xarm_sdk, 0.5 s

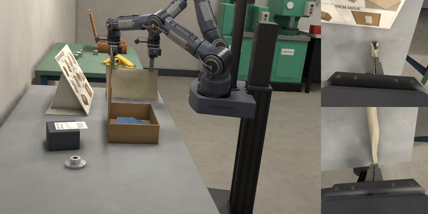R 397 -113 969, 0 1 -100, 21 -98 0, 2. L 603 -77 968, 0 0 -100, 20 -98 0, 2. Base. Camera 157 2003 1392, 8 -96 -28, -99 -10 8
right.set_servo_cartesian([397.3, -113.5, 969.3, -179.7, -0.3, 11.9])
right.set_gripper_position(18)
left.set_servo_cartesian([602.9, -77.3, 967.6, -179.7, 0.1, 11.7])
left.set_gripper_position(16)
base.move(0.0, 0.0, 0.0)

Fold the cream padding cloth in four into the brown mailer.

right.set_servo_cartesian([384.8, -75.0, 945.7, -183.6, 0.3, 11.8])
right.set_gripper_position(40)
left.set_servo_cartesian([590.5, -39.2, 944.4, -183.1, 0.1, 11.6])
left.set_gripper_position(0)
base.move(0.0, -0.1, 0.0)
